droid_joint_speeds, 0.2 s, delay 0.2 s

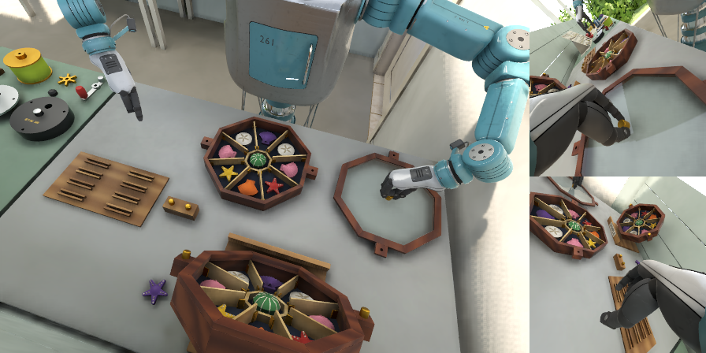R joints 130 79 -123 117 100 -48 -12, 466 -305 131, 0 0 -100, 71 71 0, 33, tips 15 13 125, 15 80 125, 6 43 74. L joints 96 74 -102 86 129 -64 -83, 461 389 36, 0 0 -100, -17 98 0, 5, tips 15 -30 124, 16 -56 125, 6 -43 71. Torso joints 248. Base. Camera 886 115 629, -54 -8 -84, -26 96 7

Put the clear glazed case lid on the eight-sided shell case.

[0.00, 0.00, 0.00, 0.00, 0.00, 0.00, -0.01, 0.66, 0.000, 0.000, 0.000, 0.000, 0.000, 0.000, 0.000, 0.000, 0.000, 0.18, -0.04, 0.17, 0.16, -0.06, -0.30, 0.18, 1.00, 0.000, 0.000, 0.000, 0.000, 0.000, 0.000, 0.000, 0.000, -0.007, 0.000, 0.000, 0.000, 0.00]
